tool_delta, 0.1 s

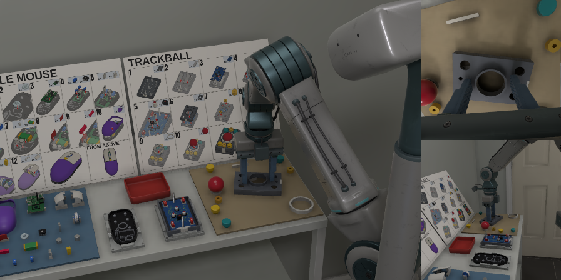R 99 1001 1399, 0 100 0, 99 0 13, 57. Camera 1857, -1 54 84, 100 2 0

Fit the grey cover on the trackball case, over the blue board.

R500500500500500500460
